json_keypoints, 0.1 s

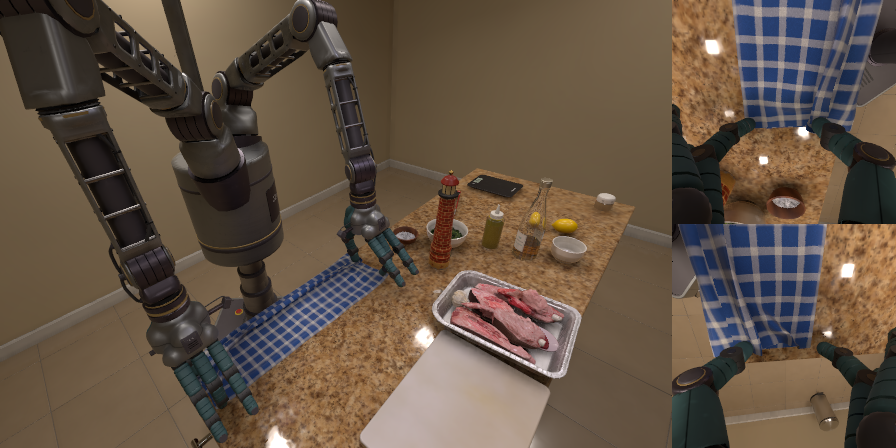R 98 -696 949, 9 -9 -99, 70 -70 12, 112, tips 0 -69 232, 37 164 207, 0 71 235, -37 164 207. L 526 -262 946, 6 -5 -100, -71 70 -7, 99, tips 0 64 232, 37 -164 206, 0 -63 235, -37 -164 207. Camera 465 -1155 1679, -4 84 -53, 100 1 -6
{"right": {"points": [87.8, -685.8, 1068.1, 51.9, -650.0, 940.8, 145.0, -742.3, 957.2], "thumb": [0.0, -69.5, 232.3], "index": [36.8, 164.2, 206.6], "middle": [0.0, 70.9, 234.5], "ring": [-36.8, 163.7, 207.2]}, "left": {"points": [518.9, -256.4, 1065.6, 483.4, -220.7, 941.5, 567.9, -303.7, 950.3], "thumb": [0.0, 63.9, 231.8], "index": [36.8, -164.1, 206.5], "middle": [0.0, -63.2, 234.7], "ring": [-36.8, -164.0, 206.8]}}

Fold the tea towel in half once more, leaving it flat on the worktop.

{"right": {"points": [91.8, -689.5, 1066.3, 56.3, -654.0, 939.2, 148.5, -745.5, 955.3], "thumb": [0.0, -67.8, 232.5], "index": [36.9, 164.0, 206.4], "middle": [0.0, 71.3, 234.5], "ring": [-36.9, 164.0, 206.9]}, "left": {"points": [521.2, -259.3, 1062.8, 483.8, -221.5, 939.7, 569.0, -305.2, 946.3], "thumb": [0.0, 64.9, 231.8], "index": [36.9, -164.6, 206.3], "middle": [0.0, -63.0, 234.7], "ring": [-36.9, -164.4, 206.5]}}
